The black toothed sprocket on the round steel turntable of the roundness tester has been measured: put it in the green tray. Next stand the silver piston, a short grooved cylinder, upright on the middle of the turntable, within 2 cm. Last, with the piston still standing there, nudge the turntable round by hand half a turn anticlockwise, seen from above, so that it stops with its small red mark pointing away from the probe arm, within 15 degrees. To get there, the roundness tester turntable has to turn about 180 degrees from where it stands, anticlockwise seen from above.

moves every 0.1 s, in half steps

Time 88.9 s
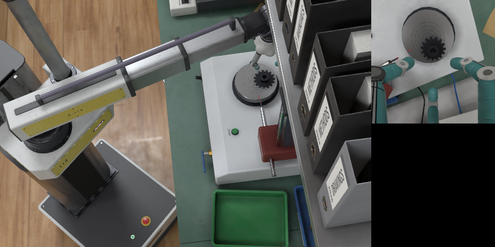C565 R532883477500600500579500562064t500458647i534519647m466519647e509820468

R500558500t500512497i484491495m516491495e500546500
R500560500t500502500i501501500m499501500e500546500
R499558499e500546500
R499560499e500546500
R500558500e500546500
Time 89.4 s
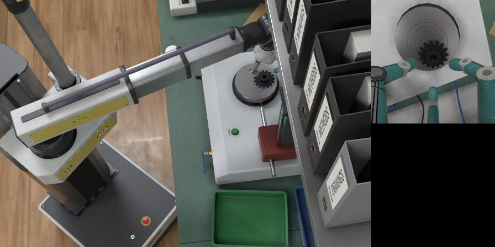C565 R532895477500600500579500562060t500462646i533519646m467519646e509833468

R500560500e500546500
R500558500e500546500
R500558500e500546500
R500558500e500546500
R500552500e500546500
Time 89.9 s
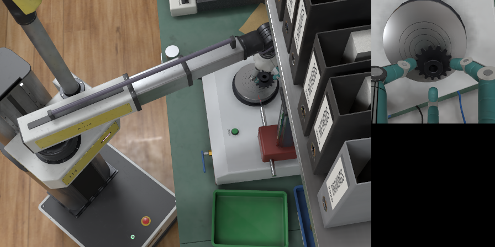C565 R532908478500600500579500562061t500461646i533519646m467519646e509845468

R500542500e500542500
R500524500e500526500
hold
R499498499
hold
hold
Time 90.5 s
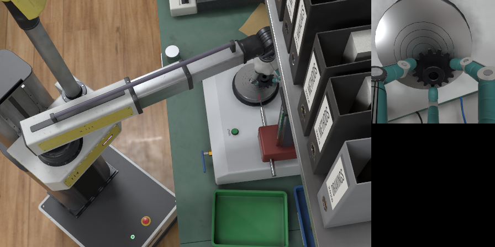C565 R532912477500600500579500562061t500461646i533519646m467519646e509851468

Rt500501500i499500500m501500500
Rt500504500i496498500m504498500
hold
Rt500504500i496497500m504497500
Rt500504500i497498500m503498500
Rt500504500i497498500m503498500
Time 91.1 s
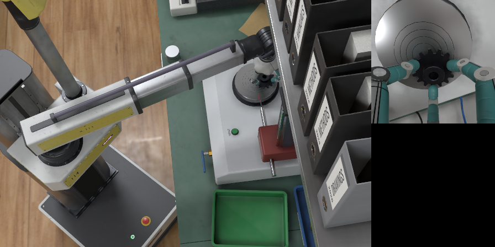C565 R532912477500600500579500562049t500467646i528517646m472517646e509851468

Rt500504500i497498500m503498500
Rt500504500i497498500m503498500
Rt500504500i497498500m503498500
Rt500504500i497498500m503498500
Rt500504500i497498500m503498500
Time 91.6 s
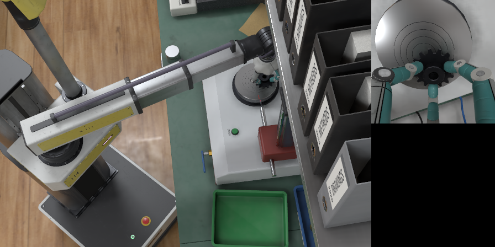C565 R532912477500600500579500562039t500474646i524514646m476514646e509851468

Rt500504500i497498500m503498500
Rt500504500i497498500m503498500
Rt500504500i497498500m503498500
Rt500499500i497498500m504498500
Rt500504498i495497498m505497498
Rt500516492i480489489m520489489
Rt500528485i468482477m532482477
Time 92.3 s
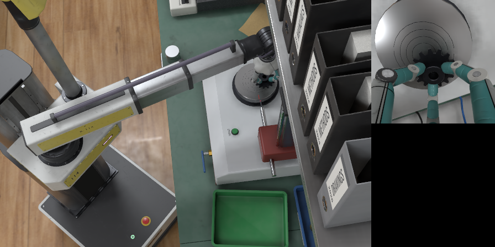C565 R532912477500600500579500562029t500478646i520511646m480511646e509851468

Rt500531482i464479472m536480472
Rm535480473
Rt500528483
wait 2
R500496500
R500484500e500484500
R500468500e500470500
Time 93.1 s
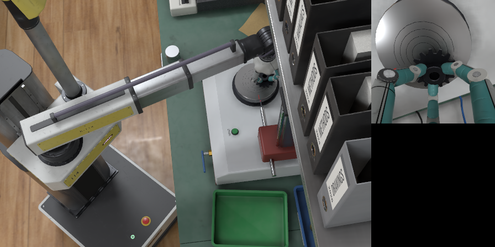C565 R532911478500600500579500562027t500480645i520512645m481511645e509850468

R499460499e500460500
R499464499e500466500
R500480500
R500494500
hold
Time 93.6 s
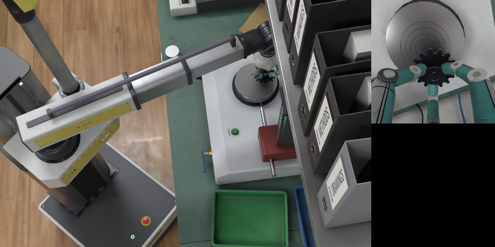C565 R532904477500600500579500562027t500480645i520512645m481511645e509843468

hold
hold
R485498495499504499500
R465498489499506499500
R440498476500510500500i464478472m534481474
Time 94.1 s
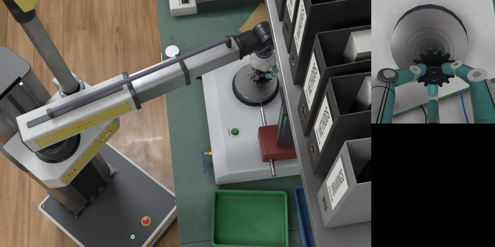C565 R528904476500600500581500559027t500480645i520512645m481511645e505843468

R425500463500512500500
R417500445500514500500
R417500433500516500500
R427500420500516500500
R439500412500516500500
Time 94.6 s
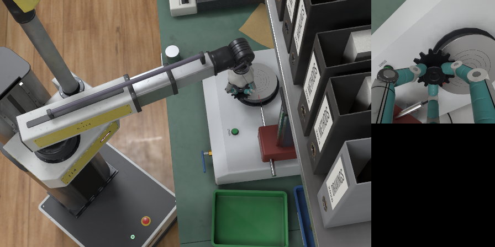C565 R508905460501600500588500548027t500480645i520512645m481511645e485843454

R452500406500516500500
R462500399500516500500
R472500395499516501500
R481500393499516501500
R489500393500516500500
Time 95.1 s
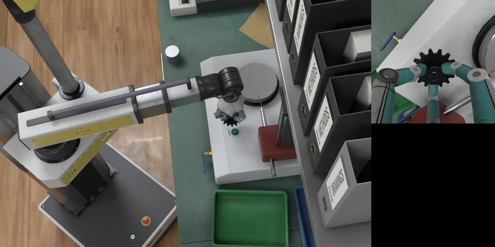C565 R499905433500600500594500535027t500480645i520512645m482511645e475843431

R496500392500516500500
R501500391500516500500
R505500393499516501500
R510500393497516500500
R513500393499516499500
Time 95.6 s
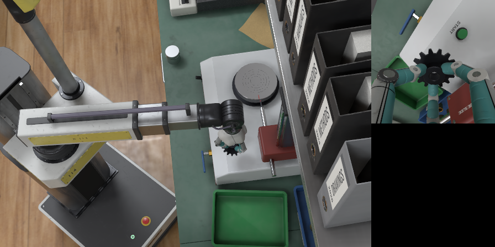C565 R500905405500600500598500521027t500480645i520512645m482511645e474843408

R516500393500516500500
R519500393500516500500
R524500393497516500500i464478471m535482474
R526500395497516500500
R527500396500516500500
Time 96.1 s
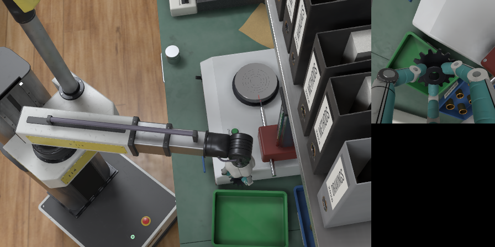C565 R505905378500600500600500506027t500480645i520511645m482511645e479843385

R529500398500516500500
R530500402499514499500
R529500411499512499500
R523500430500510500500
R515500454499508501500
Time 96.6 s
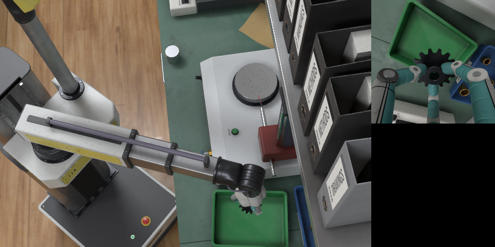C565 R512905355500600501600500495027t500480645i520511645m482511645e487843364

R507500478
hold
hold
hold
hold
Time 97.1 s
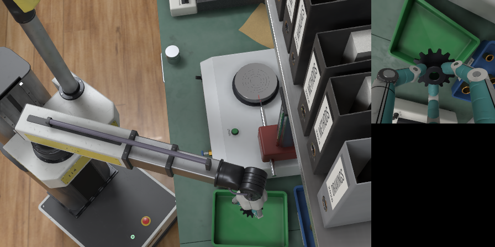C565 R512905353500600500600500494027t500480645i520511645m482511645e488843362

R500506500e499508499
R500516500e499518499
R500528500e499530499
R500538500e499538499
R500548500e499544499
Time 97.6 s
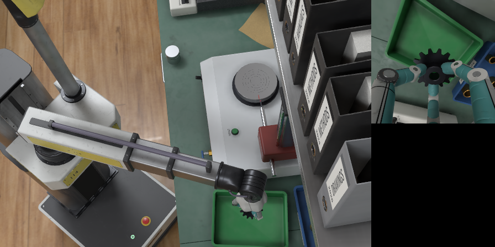C565 R512911353500600500600500494027t500480645i520511645m482511645e488848362

R500558500e499546499
R500558500e499546499
R500558500e497546500
R500556500e497546500
R499558501t501527484m534481474e497546500
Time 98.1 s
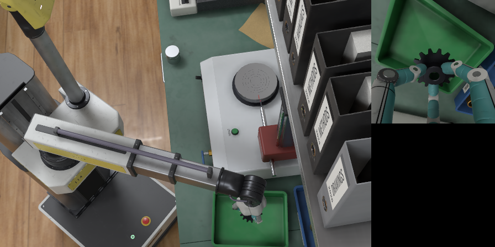C565 R512924353500600500600500494027t500480645i520511645m482511645e488861362

R499558501e497546500
R500556500e499546499
R500556500e499546499
R500558500e499546499
R500558500e499546499
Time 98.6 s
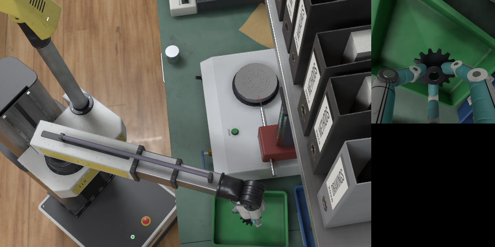C565 R512936354500600500600500494027t500480645i520511645m482511645e488873362

R500558500e499546499
R499556499e499546499
R499558499e497546500
R500558500e499546499
R500554500e499546501
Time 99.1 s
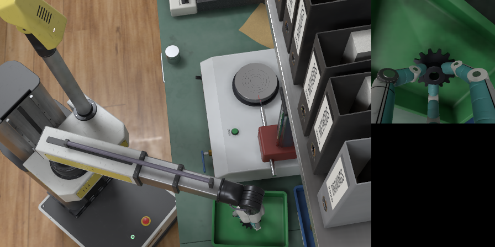C565 R512949353500600500600500494027t500480645i520511645m482511645e488886362

R499544501e499546501
R500530500t501527484i463478470m534481475e497532500
R500514500e499516499
hold
hold
Rt501524487i467481476m530483480
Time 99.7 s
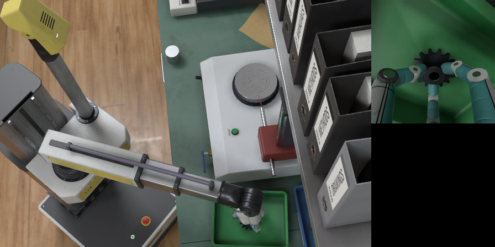C565 R512954353500600500600500494027t500480645i520512645m482511645e488892362

Rt500510496i485491493m514492494
Rt500499500i500500501m501500500
Ri501500500m500500499
Rm500500499
Rt500500499i500500499m500500499
Rt500498500i501500500m499501500
Rt500493500i505503500m495503500
Rt500491501i507504500m493504501
Ri505503500
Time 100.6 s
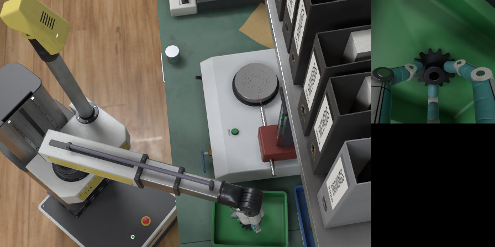C565 R512954353500600500600500494041t500472646i526515646m476514646e488892362

Ri502501501
hold
hold
R500498500
R500490500e497490500
R500478500e497478500
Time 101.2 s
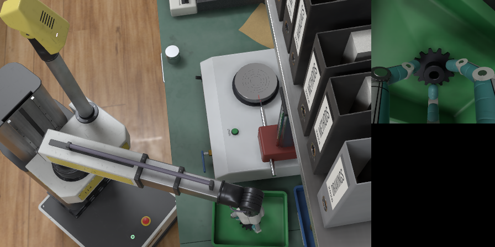C565 R512953353500600500600500494048t500468646i528516647m473516646e488892362

R500462500e497464500
R500450500e497456500
R500440500e497452500
R500440500e497454500
R500440500e497454500
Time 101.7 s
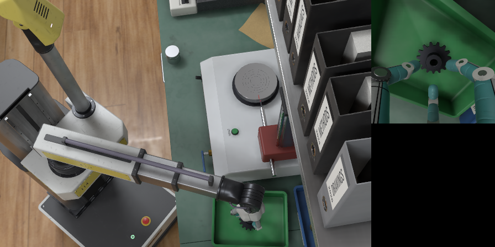C565 R512941353500600500600500494048t500468646i528516647m473516646e488881362

R500438500e497454500
R500440500e497454500
R500440500e497454500
R500442500e497454500
R500442500e497454500
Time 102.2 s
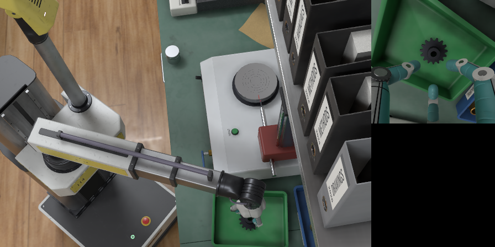C565 R512928353500600500600500494048t500468646i528516647m473516646e488868362

R500442500e497454500
R500444500e497454500
R500452500e497454500
R500468500e497468500
hold
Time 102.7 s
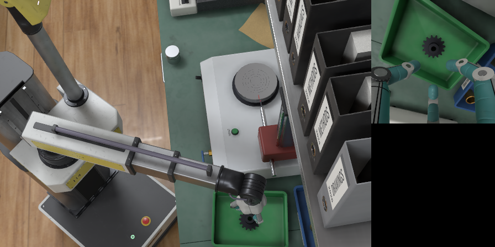C565 R512918353500600500600500494048t500468646i528516647m473516646e488856362

R500500500
hold
hold
R481500503501504499500t500497500i502501499m498501500
R461500511501506499500t500494500i505503499m495503500
R435498524500510500500t500491501i508505500m492504501
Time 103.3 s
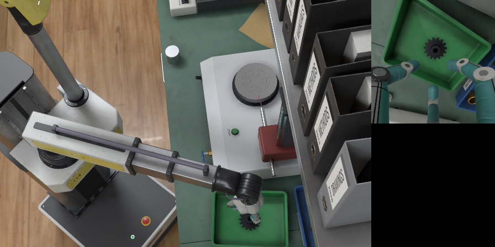C565 R508918354501600500600499492052t500466646i529517646m471517646e484856362

R419500539500512500500t500489500i509506500m490505500
R411500557500514500500t500489500i510506500m490506500
R411500571500516500500t500490500i509505500m490506500
R420500584501516501500
R428500593501516501500i504502500
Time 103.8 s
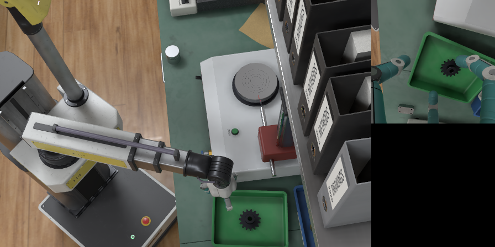C565 R487918370501600500598499479083t500450647i542524646m457525647e463857377

R438500598501516501500
R445500602500516500500
R450500605500516500500
R456500608501516501500
R460500610501516501500
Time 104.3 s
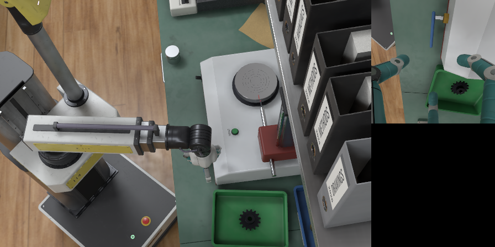C565 R473918397500600500594499465086t500450647i544525646m456526647e448857399

R464500612501516501500
R467500612501516499500
R470500612503516500500
R470500612503516500500
R472500612501516501500
